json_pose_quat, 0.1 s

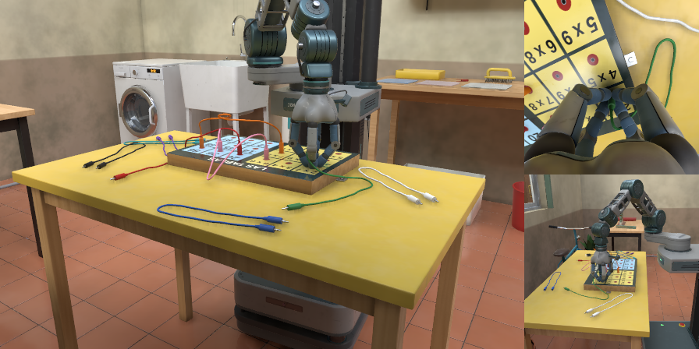R 501 185 52, 1 0 -100, 96 27 1, 9, tips 0 -14 158, 14 0 157, 0 14 158, -14 0 158. Base. Camera 1471 549 349, -85 -44 -31, -46 89 -1
{"arm": {"position": [0.501, 0.185, 0.052], "rotation": [0.004, 0.605, 0.796, 0.001], "gripper": 0.009, "thumb": [0.000, -0.014, 0.158], "index": [0.014, 0.000, 0.157], "middle": [0.000, 0.014, 0.158], "ring": [-0.014, 0.000, 0.158]}, "base": [0.000, 0.000, 0.000]}

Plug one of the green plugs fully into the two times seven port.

{"arm": {"position": [0.498, 0.186, 0.040], "rotation": [-0.001, 0.603, 0.797, -0.002], "gripper": 0.000, "index": [0.013, 0.000, 0.157], "middle": [0.000, 0.007, 0.155], "ring": [-0.007, 0.000, 0.156]}, "base": [0.000, 0.000, 0.001]}
